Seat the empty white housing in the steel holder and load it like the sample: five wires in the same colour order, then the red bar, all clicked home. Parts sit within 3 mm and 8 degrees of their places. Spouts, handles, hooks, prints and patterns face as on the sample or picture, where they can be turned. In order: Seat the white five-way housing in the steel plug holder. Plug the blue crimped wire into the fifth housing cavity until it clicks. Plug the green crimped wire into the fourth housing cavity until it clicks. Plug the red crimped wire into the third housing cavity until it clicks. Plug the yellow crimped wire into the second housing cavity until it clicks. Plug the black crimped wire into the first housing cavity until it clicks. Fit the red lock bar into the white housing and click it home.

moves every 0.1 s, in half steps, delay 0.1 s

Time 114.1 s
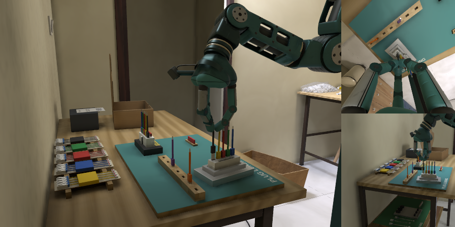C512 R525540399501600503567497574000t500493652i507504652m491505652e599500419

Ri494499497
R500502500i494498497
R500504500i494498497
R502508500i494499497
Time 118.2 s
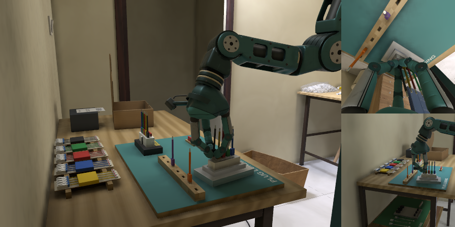C512 R525556399514599506582486555002t500492652i509505652m490506652e596499418

Ri485494492m514494492
R500502500500500498500t500508496i483493490m517493490
R500506500t500511494i479491487m521491487
R500512500502500498500i479491486m521490486
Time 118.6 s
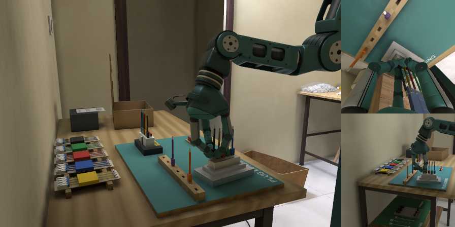C512 R525556399514599506582485555002t500493651i508505652m490505652e596499418

R502516500502500496500i479491486m521490486
R502516500502498496500t500511494i479491487m521491487
Ri479492487m521491487
Ri479492487m521491487
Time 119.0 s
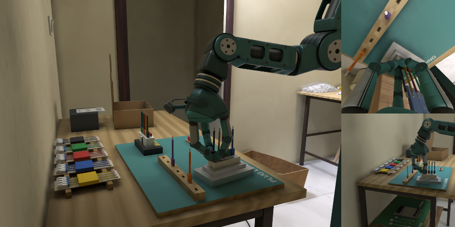C512 R525558399516598507581483556001t500493651i508505652m491505652e594499417

Ri479492487m521491487
Rt500510494i479492487m521491487
R502512500i479492487m521492487
R502516502i479492487m521492487
R504518502i479492487m521492487
Ri479493487m521492487
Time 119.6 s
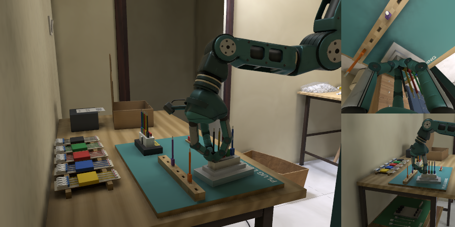C512 R525558399516599507581483556001t500494650i508505652m491505652e594499417

R504518502t500511494m519489488
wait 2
R502512502t500506497i490494494m510494494
R502504502t500499500i499500500m501500500
R500502500i501500500m499500500
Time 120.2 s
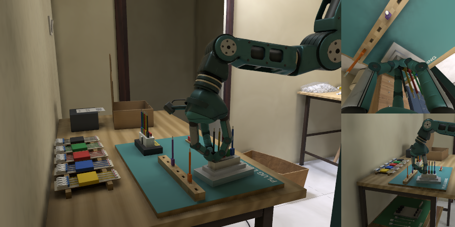C512 R525558399516599507581483556002t500494651i509505652m490506652e594499417

R500498500t500498500i501501500m499501500
R502490502499502506500
R504482504495502513500
R506476503492500519500
